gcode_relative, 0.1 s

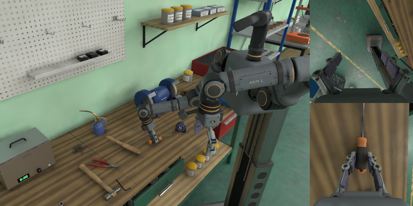R 441 -288 891, -32 6 -94, -39 90 19, 31. L 405 338 1367, 1 -1 -100, -1 -100 1, 106. Camera 718 965 1931, -18 -84 -51, -98 20 3

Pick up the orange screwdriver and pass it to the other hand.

T1 G91 G1 X5.7 Y9.1 Z12.5 A-0.1 B0.1 C-2.4 S0.6
T2 G91 G1 X7.8 Y3.1 Z-17.7 A-2.7 B-1.6 C-2.1 S99.0
